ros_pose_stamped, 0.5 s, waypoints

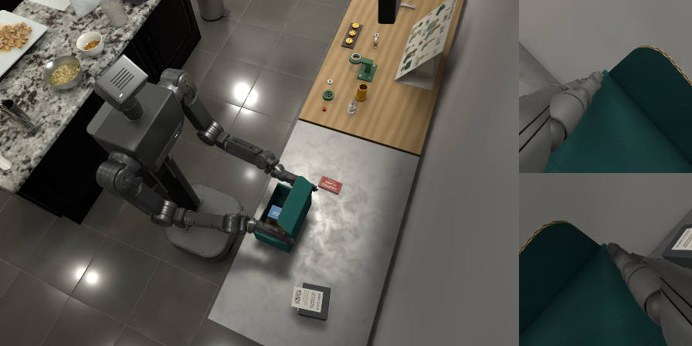R 615 -59 228, 57 82 -6, 81 -57 -12, 25, tips 48 87 62, 22 121 81, 4 129 86, -15 122 81, -35 104 71. L 618 53 229, 52 -85 -6, -84 -53 11, 26, tips 46 -87 63, 22 -122 79, 3 -129 86, -15 -123 81, -34 -105 69. Base. Camera 801 -444 1549, -24 36 -90, 91 40 -9
right_pose: {position: {x: 0.6146, y: -0.0589, z: 0.2276}, orientation: {x: -0.663, y: -0.301, z: -0.587, w: 0.354}}
right_gripper: {position: 0.0252}
right_thumb: {thumb_x: 0.0479, thumb_y: 0.0871, thumb_z: 0.0622}
right_index: {index_x: 0.0224, index_y: 0.1209, index_z: 0.0813}
right_middle: {middle_x: 0.0039, middle_y: 0.1289, middle_z: 0.0857}
right_ring: {ring_x: -0.0148, ring_y: 0.1216, ring_z: 0.0813}
right_little: {little_x: -0.0347, little_y: 0.1040, little_z: 0.0706}
left_pose: {position: {x: 0.6184, y: 0.0533, z: 0.2292}, orientation: {x: 0.654, y: -0.320, z: 0.579, w: 0.367}}
left_gripper: {position: 0.0256}
left_thumb: {thumb_x: 0.0460, thumb_y: -0.0874, thumb_z: 0.0627}
left_index: {index_x: 0.0225, index_y: -0.1224, index_z: 0.0793}
left_middle: {middle_x: 0.0032, middle_y: -0.1287, middle_z: 0.0856}
left_ring: {ring_x: -0.0148, ring_y: -0.1228, ring_z: 0.0807}
left_little: {little_x: -0.0344, little_y: -0.1052, little_z: 0.0691}
base: {forward: 0.0000, left: 0.0000, turn_left: 0.000}

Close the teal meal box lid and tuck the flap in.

right_pose: {position: {x: 0.5752, y: -0.0541, z: 0.1975}, orientation: {x: -0.539, y: -0.364, z: -0.703, w: 0.288}}
right_gripper: {position: 0.0238}
right_thumb: {thumb_x: 0.0463, thumb_y: 0.0874, thumb_z: 0.0622}
right_index: {index_x: 0.0216, index_y: 0.1197, index_z: 0.0818}
right_middle: {middle_x: 0.0041, middle_y: 0.1285, middle_z: 0.0852}
right_ring: {ring_x: -0.0149, ring_y: 0.1209, ring_z: 0.0820}
right_little: {little_x: -0.0321, little_y: 0.1033, little_z: 0.0704}
left_pose: {position: {x: 0.5780, y: 0.0545, z: 0.1969}, orientation: {x: 0.529, y: -0.377, z: 0.696, w: 0.306}}
left_gripper: {position: 0.0255}
left_thumb: {thumb_x: 0.0476, thumb_y: -0.0866, thumb_z: 0.0624}
left_index: {index_x: 0.0233, index_y: -0.1207, index_z: 0.0799}
left_middle: {middle_x: 0.0032, middle_y: -0.1288, middle_z: 0.0855}
left_ring: {ring_x: -0.0150, ring_y: -0.1214, ring_z: 0.0818}
left_little: {little_x: -0.0335, little_y: -0.1028, little_z: 0.0716}
base: {forward: -0.0005, left: -0.0004, turn_left: 0.000}
